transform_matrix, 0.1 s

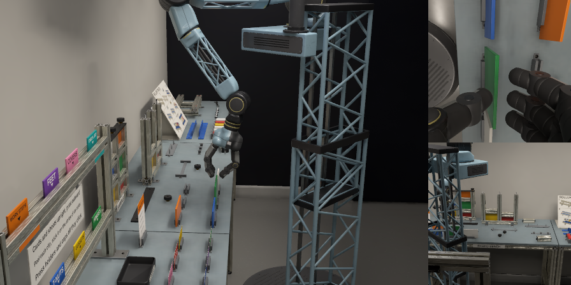R 153 368 932, 19 19 -96, 70 66 27, 17, tips 0 -21 176, 30 19 178, 0 19 178, -30 19 178. Base. Camera -1246 1717 1621, 70 -66 -28, -69 -73 1
matrix: -0.685 0.703 0.194 0.153 0.729 0.658 0.187 0.368 0.004 0.270 -0.963 0.932; gripper: 0.017; thumb: 0.000 -0.021 0.176; index: 0.030 0.019 0.178; middle: 0.000 0.019 0.178; ring: -0.030 0.019 0.178
base: 0.000 0.000 0.000

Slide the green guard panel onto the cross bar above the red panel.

matrix: -0.685 0.703 0.193 0.164 0.729 0.659 0.188 0.362 0.005 0.269 -0.963 0.919; gripper: 0.018; thumb: 0.000 -0.022 0.175; index: 0.030 0.020 0.178; middle: 0.000 0.020 0.178
